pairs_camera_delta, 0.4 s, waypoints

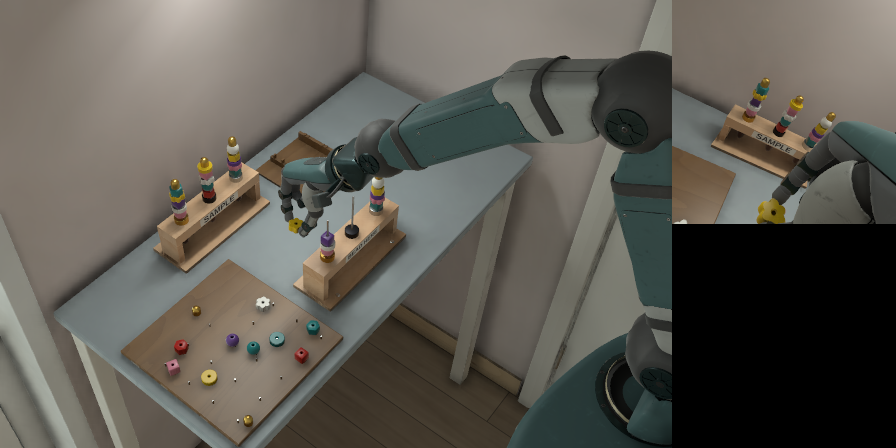R -60 -5 1251, -19 75 63, -63 -59 51, 11, tips 15 28 124, 15 63 126, 7 44 71. Base. Camera 1090, 2 -67 -74

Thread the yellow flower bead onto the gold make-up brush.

position x=+54 y=-34 z=-19 rotation rx=-0.1 ry=+3.2 rz=+2.8 grip=-4 thumb thumb_x=+0 thumb_y=+2 thumb_z=+0 index index_x=+0 index_y=-3 index_z=-1 middle middle_x=+0 middle_y=+0 middle_z=+0 | base forward=+0 left=+0 turn_left=+0.0
